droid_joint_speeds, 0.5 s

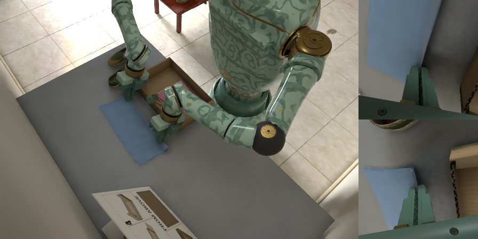R joints 97 35 -96 108 -145 91 -39, 554 -130 26, 33 1 -94, -94 1 -33, 2. L joints 95 28 -94 103 89 -95 18, 559 92 25, 34 0 -94, -94 -1 -34, 2. Torso joints 211. Base. Camera 801 499 926, -33 -41 -85, -80 60 2

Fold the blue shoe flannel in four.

[0.00, 0.00, 0.00, 0.00, 0.00, 0.00, 0.00, 0.97, 0.00, 0.00, 0.00, 0.00, -0.01, 0.00, 0.00, 0.96, 0.000, 0.000, 0.000, 0.000]
